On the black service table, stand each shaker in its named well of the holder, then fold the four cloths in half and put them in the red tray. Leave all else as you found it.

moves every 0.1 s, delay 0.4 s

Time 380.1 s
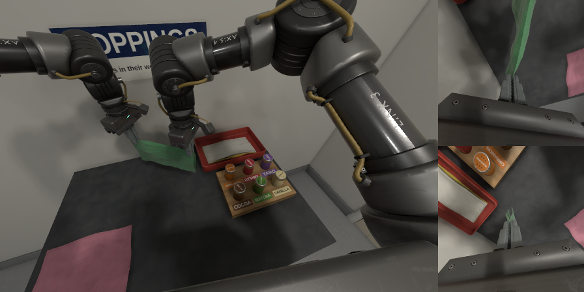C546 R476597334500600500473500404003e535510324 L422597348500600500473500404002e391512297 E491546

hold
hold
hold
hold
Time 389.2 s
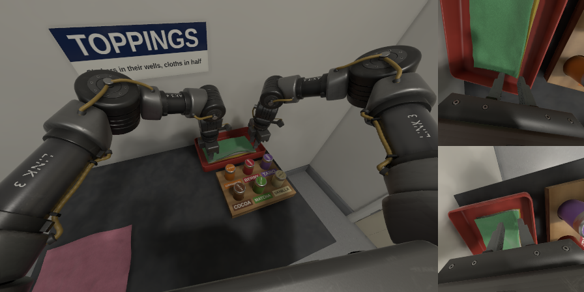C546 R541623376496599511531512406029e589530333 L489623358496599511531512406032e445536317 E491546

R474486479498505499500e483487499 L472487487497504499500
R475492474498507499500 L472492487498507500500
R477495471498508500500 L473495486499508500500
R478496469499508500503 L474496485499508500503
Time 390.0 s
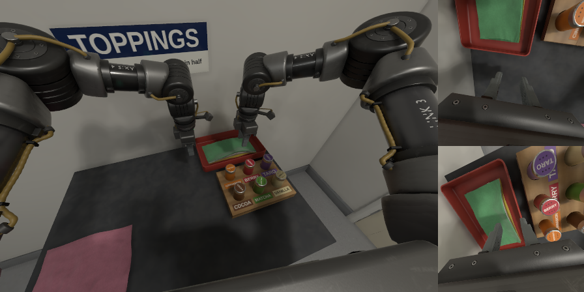C546 R523610360499600506519506402042e577520332 L469610349499600506519506402041e422521312 E491546

R478499469499509500500e481496500 L478499485499508500500e477494490
R479499469499508500503 L478499485499509500503
R479499468499508500500 L478499485499509500500
R478500468499509500503 L479499486499509500505
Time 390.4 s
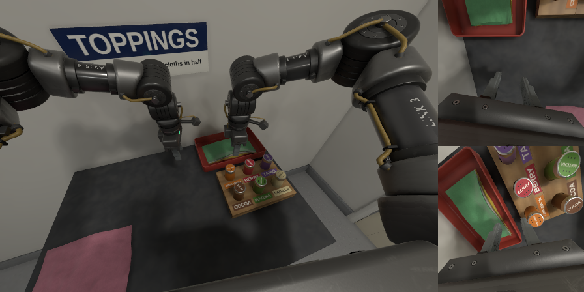C546 R514609346499600504506504400042e571519333 L459610343500600504507504400041e410520309 E491546

R478500470499509500500 L480500487499509501500
R478500470499509500500 L480500486499509501500
R479500469499509500500 L481500486499508500500
R478500469499509501500 L481500486499508500500
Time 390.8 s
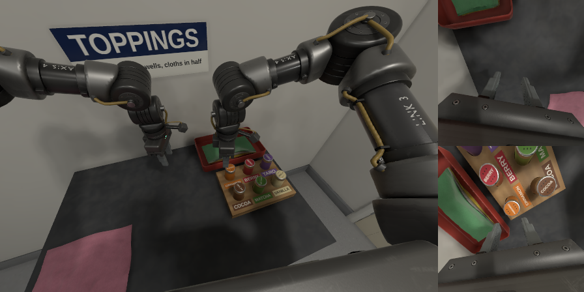C546 R505609333500600504493504400046e562518333 L450609337501600503493503400046e400518305 E491546

R477500469499508501500 L481500486499509500500
R478501470498508500503e472498494 L482500486499509500503e484496488
R478501470498509500500 L482501486499508500500
R478500470499509500500 L483500485499508501500
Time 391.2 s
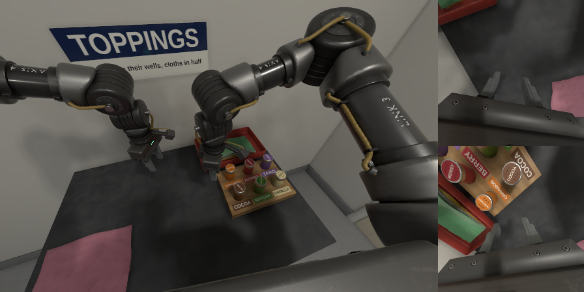C546 R495609319500600503480503402046e551519332 L441609330500600502480502402046e392518300 E491546

R479500472500508501500 L484500486499508501500
R482501476500507501500 L486500489499507500500
R486501482499505500500 L490501492499505500500
R491500488499503500500 L494501494500504500500
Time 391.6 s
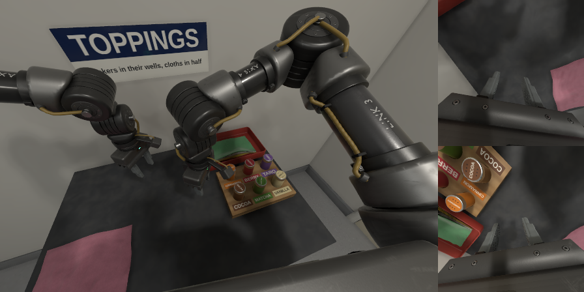C546 R484609305500600501466501406049e538519328 L433609324500600501466501406049e384517295 E491546

R496500494 L497500497
hold
hold
hold
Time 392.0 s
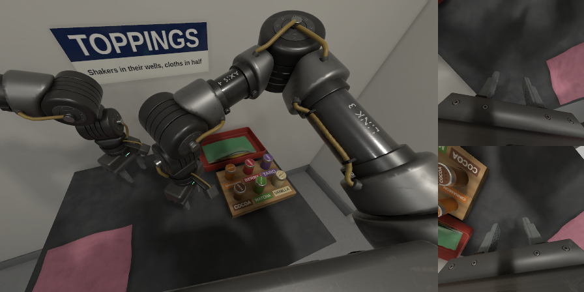C546 R479610298500600500460500408049e530519326 L429610320500600500460500409049e380517292 E491546

B500500503
B500500511
B500500523
L499500499 B500500534
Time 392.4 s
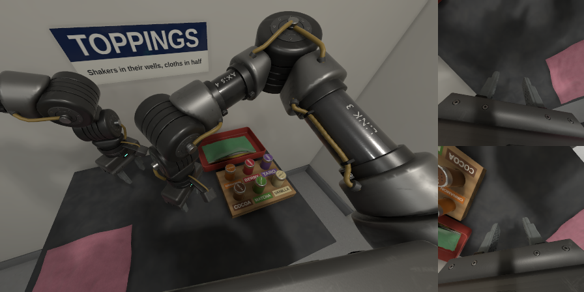C546 R479610298500600500460500409049e529519325 L428610320500600500459500409049e379517291 E491546

B500500545
R498500499 B500500554
L499500499 B500500562
B500500568
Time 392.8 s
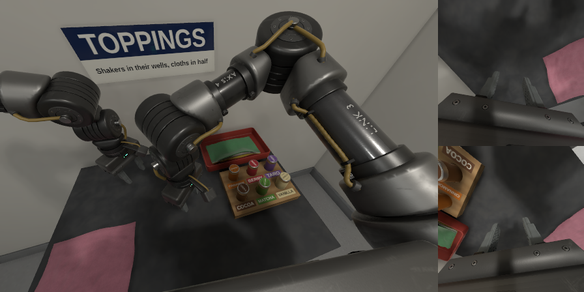C546 R479610297500600500460500408049e529519325 L428610320500600500459500409049e379517291 E491546

B500500574
B500500575
B500500575
B500500575
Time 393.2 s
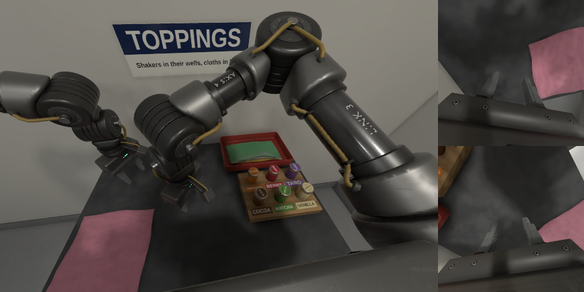C546 R478610297500600500460500408049e529520325 L428610320500600500459500409049e379517291 E491546

B500500573
B500500567
B500500560
B500500553
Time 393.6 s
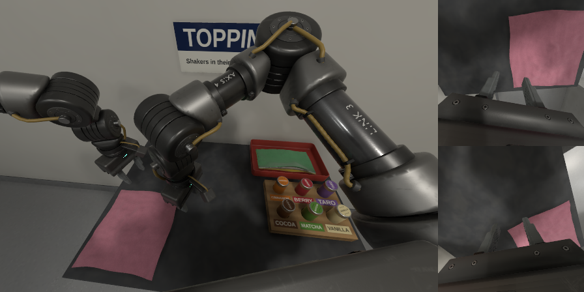C546 R479610297500600500460500408049e529520325 L428610320500600500459500409049e379517291 E491546

B500500544
B500500532
B500500521
R502500501 L502499501 B500500510
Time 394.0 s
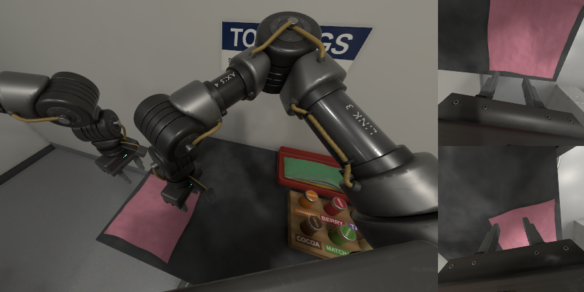C546 R479610297500600500460500408049e529520325 L428610320500600500459501409049e379517291 E491546

R502500501500501500500
hold
hold
hold
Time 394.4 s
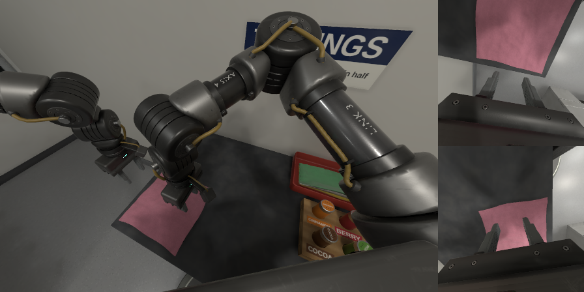C546 R479610298500600500460500408049e529519326 L428610320500600500459501409049e380517291 E491546

R500507499 L500507499
R500515499 L500516499
R500523499 L500524500
R499527499 L500528500
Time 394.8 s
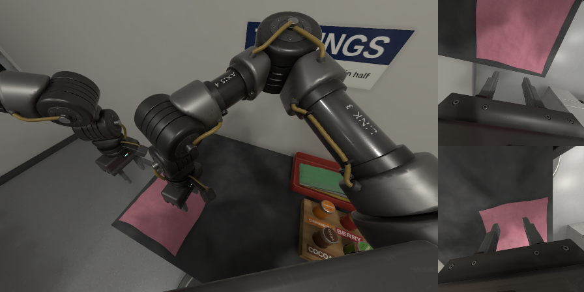C546 R479610298500600500459500409049e529520326 L428610320500600501459501409049e379517291 E491546

R499529498 L500529499
R500529498 L500529499
R500529499 L501529499
R500528499 L501529499e503518508
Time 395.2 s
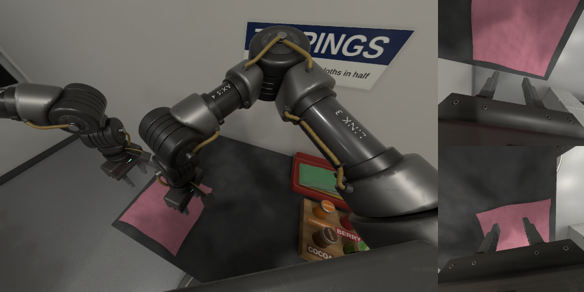C546 R479621297500600500459500409049e526527327 L428621320500600500459500409049e379523294 E491546

R500526499 L500527500
R500524500 L500523500
R500518500 L500517499
R500512499 L500512499
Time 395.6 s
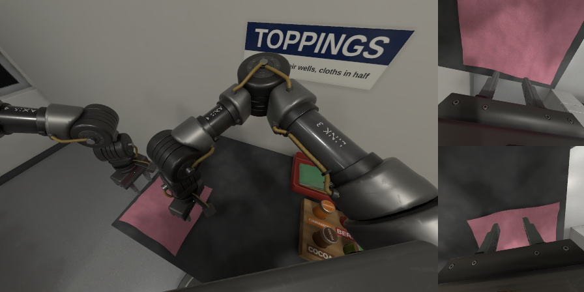C546 R478632296500600500459500409049e523537328 L429632320500600500459500409049e380532298 E491546

Re498501499
hold
L500500500
R500500500
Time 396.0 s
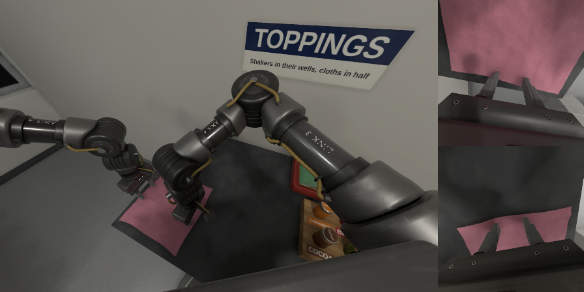C546 R479640296500600500459500409049e522544328 L428640319500600500459500409049e381538300 E491546

hold
R501501501 L501501500
R501502501 L501501500
R501502500 L500502501
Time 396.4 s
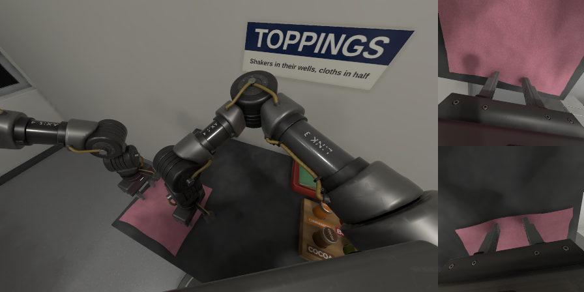C546 R478640296500600500459500409049e522543328 L428640320500600500459500409049e380539300 E491546

R500502500 L500502501
R500503500 L500503500
R500503500 L500503499
R500502500 L500502499
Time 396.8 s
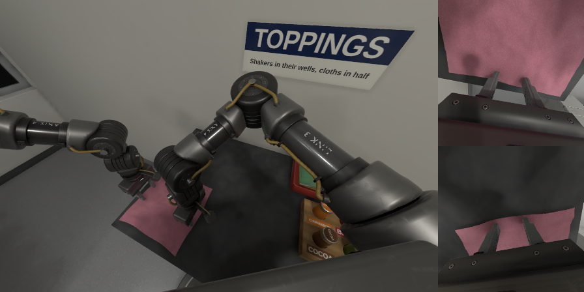C546 R479641297500600500459500409049e522544328 L428641320500600500459500409049e381539300 E491546

R500502500 L500503499
hold
R500502500
hold
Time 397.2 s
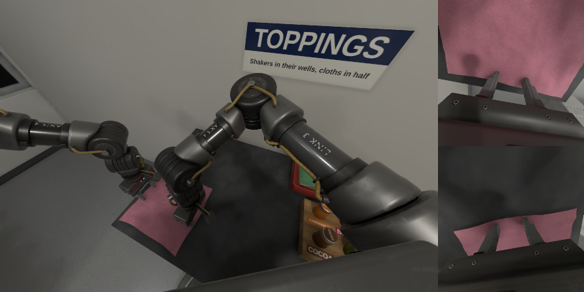C546 R478642297500600500459500409049e522545329 L428642320500600501459501409049e381540300 E491546

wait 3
L500502500
R500502500500500500491 L500502500499500500490
L500503499500500500490
L500503499500500500490
hold
R500503500500500500490 L500502501500500500490
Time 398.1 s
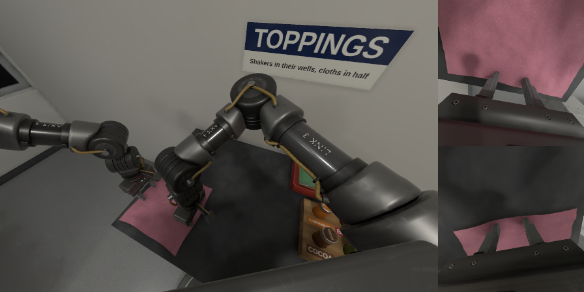C546 R478642297500600500459500409049e522545329 L428642320500600500459500409049e381540301 E491546

L500502501500500500490
R501502501500500499490 L500503500500500500491
hold
hold
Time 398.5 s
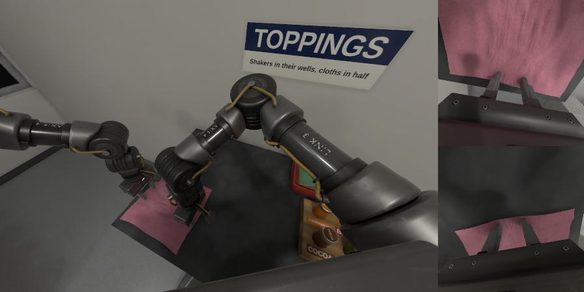C546 R478642297500600500459500409032e522545329 L428642320500600500459500409031e381540301 E491546

hold
R501503501500500500490 L500502500500500500490
hold
hold
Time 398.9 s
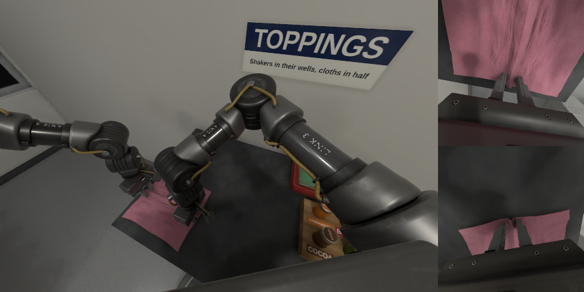C546 R478642297500600500459500409023e522545329 L428642320500600500459500409023e381540301 E491546

R500502500 L500503500
R500502500500500500493 L500503500499500499493
R501503501500500500493 L500503500499500499493
L500503500500500500500
R501502501
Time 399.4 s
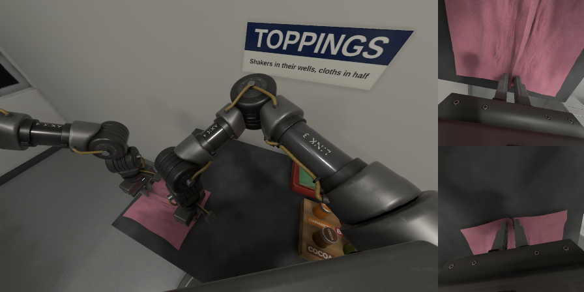C546 R478642297500600500459500409014e522545329 L428642320500600501459500409014e381540301 E491546

hold
hold
R501503501
L500502501
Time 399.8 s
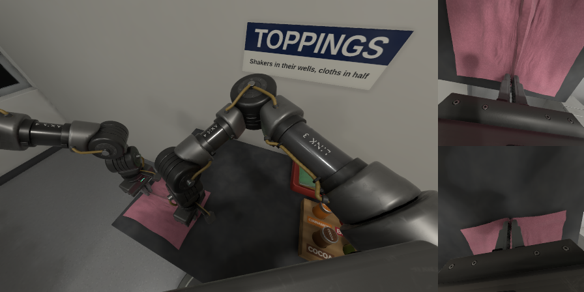C546 R478642297500600500459500409005e522545329 L429642320500600500459500409005e381540301 E491546

hold
R501502501 L500503500500500500495
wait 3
R501503501
hold
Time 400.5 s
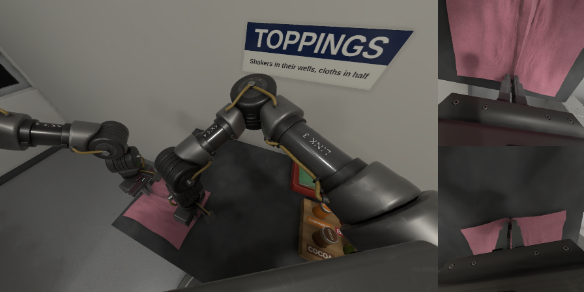C546 R478642297500600500459500409005e522545329 L429642320500600501459500409002e381540301 E491546

hold
R501502501
hold
hold
R501503501
hold
hold
R501502501
hold
hold
R501503501
hold
hold
R501502501
hold
hold
R501503501
hold
hold
R501502501
hold
hold
R501503501
hold
hold
R501502501
hold
hold
R501503501
hold
hold
R501502501
hold
hold
R501503501
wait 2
R501502501 L499502500
R501501501 L499501500
R501499501 L500500500
R501498501 L500498500
R500497500500500500495 L500497500
R500496499 L500496500
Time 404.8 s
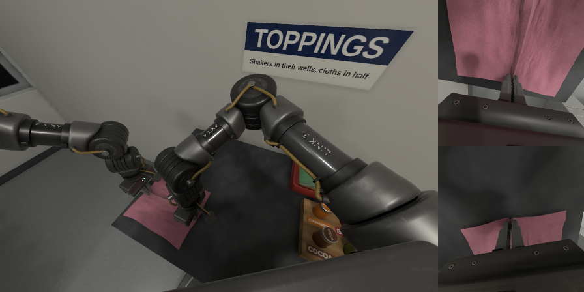C546 R478642297500600500459500409005e522545329 L429642320500600500459500409002e381540300 E491546

R500494500 L500494500
R500493500 L500492500
R500491500 L500491500
R500489500 L500489500
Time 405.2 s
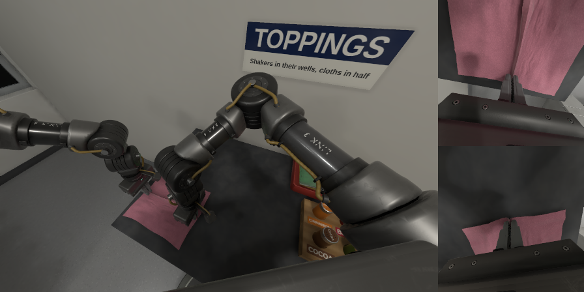C546 R479640297500600500459500409003e522544329 L429640320500600500459500409002e381539300 E491546

R501486500 L500486500
R500483499 L500483500
R500480499 L500480499
R500478499 L500478500
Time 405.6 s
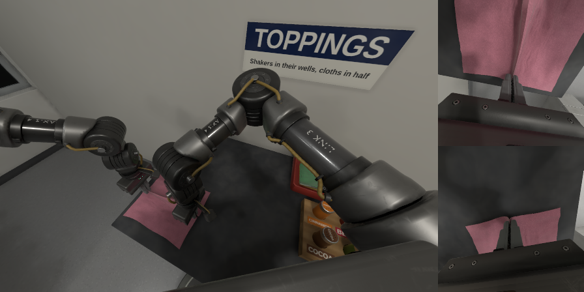C546 R479636297500600500459500409003e523541329 L429636320500600500459500409002e380537299 E491546

R500476500 L500476500
R500474500 L500474500
R501473500 L500473500e501478492
R501473500 L500472500
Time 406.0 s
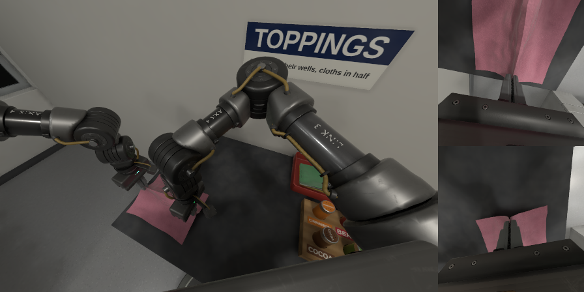C546 R479628297500600500459500409003e524535328 L428628320500600500459500409002e379531297 E491546

R500472500e505476494 L501472500
R500472499e505475493 L500473500
R500474500e506472491 L500474499
R500475500e506470489 L500475499
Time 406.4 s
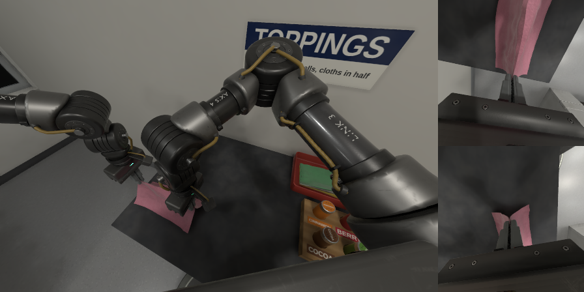C546 R479615297500600500459500409003e527526327 L428615320500600500459500409002e379522294 E491546

R500477500e506475490 L500477500
R500481499 L500480500
R500485500 L500484500
R500488501 L500488501
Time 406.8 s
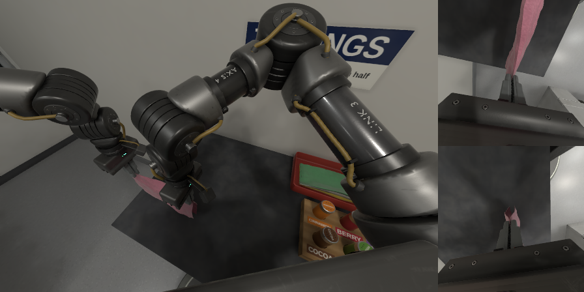C546 R479605297500600500459500409003e530514323 L429605319500600500459500409002e379514290 E491546

R500494500
hold
L500500500
hold
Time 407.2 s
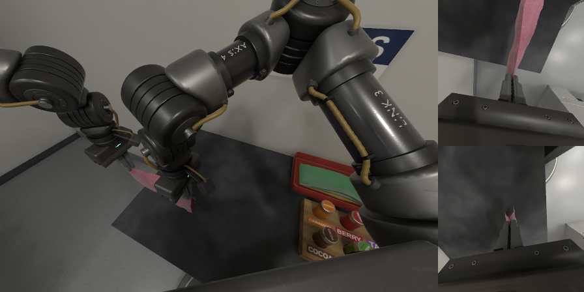C546 R478598297500600500459500409003e532508321 L428598320500600500459500409002e379510287 E491546

hold
hold
hold
hold
